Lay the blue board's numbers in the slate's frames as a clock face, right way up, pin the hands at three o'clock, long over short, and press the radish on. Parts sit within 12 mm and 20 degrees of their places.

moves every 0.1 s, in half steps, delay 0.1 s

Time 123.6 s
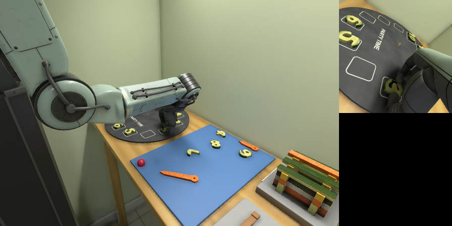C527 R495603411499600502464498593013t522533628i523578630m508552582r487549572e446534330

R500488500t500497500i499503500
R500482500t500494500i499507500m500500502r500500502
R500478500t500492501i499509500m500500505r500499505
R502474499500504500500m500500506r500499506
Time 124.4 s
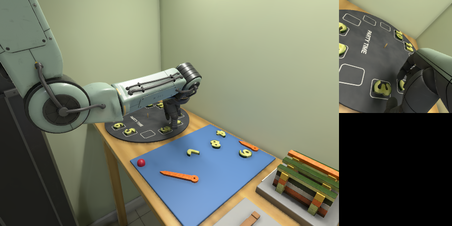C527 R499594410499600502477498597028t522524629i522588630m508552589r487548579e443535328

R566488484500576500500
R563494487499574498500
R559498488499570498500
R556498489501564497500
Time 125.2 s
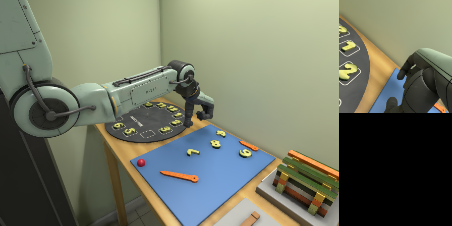C527 R527591404501600502577498564028t522524629i522588630m508552590r487548579e439535325

R552502491499560498500
R552504491499562498500
R553508488497562499500
R557514489497564499500
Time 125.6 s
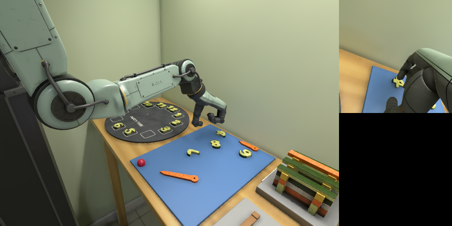C527 R538592402502600501597498523028t522524629i522588630m508552590r487548579e445534330

R558518491497564499500
R544518493497550499500
R526514495497532499500
R511508496499516498500
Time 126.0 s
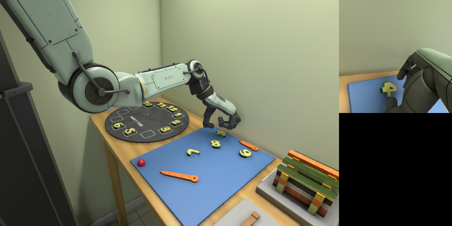C527 R549596400502600500598498482028t522524629i522588630m508552590r487548579e455531341

hold
hold
hold
R501518502
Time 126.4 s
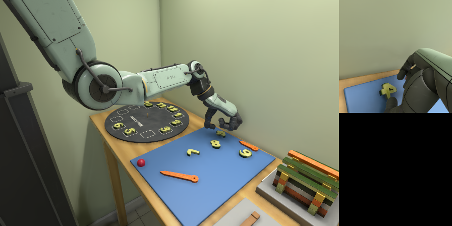C527 R550596399503600500597497478028t522524629i522588630m508552590r487548579e456530343

R500536500
R498536501
R500526500500500500500
R499514498
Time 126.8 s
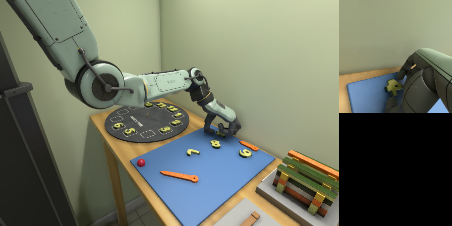C527 R550602400502600499598498478028t522524629i522588630m508552590r487548579e457530343

hold
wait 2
R499506498t500504500i500497500
Rt500505500i500495500
hold
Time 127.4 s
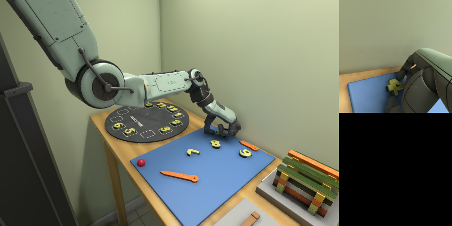C527 R550603400502600500598498478027t522524629i522588630m508552590r487548579e457530344

Rt500504500i501495500
Ri501495500
hold
Rt500503501i500499501
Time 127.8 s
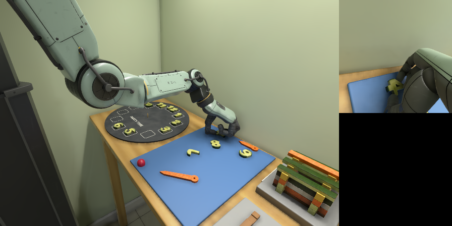C527 R550603400503600500598497478019t522529628i523582630m508552590r487548579e457530344

Rt500499500i500499500m500500499
Rt500501499i500498499m500500496r500500497
Rr500500496
Rt500503500i500497500m500500496
R497502499t500502500m500500496r500500497
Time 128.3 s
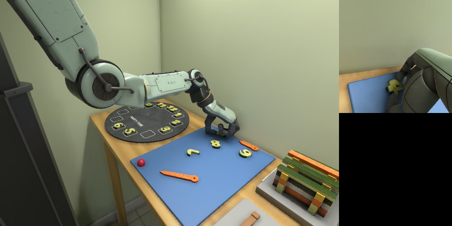C527 R550603400503600500598497478017t522530628i523580629m508552586r487549577e457530344

R497498499m500500496r500500497
R499492498
R499482498m500501498r500501498
R499476498t500501500
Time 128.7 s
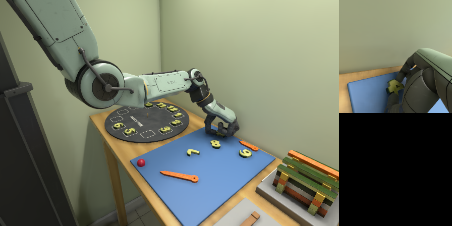C527 R550602400502600499598497478016t522531628i523580630m508552582r487549573e457530343

R500468500m500500501r500501500
R500464500
R500476500t500502499i500498499
Ri500498500
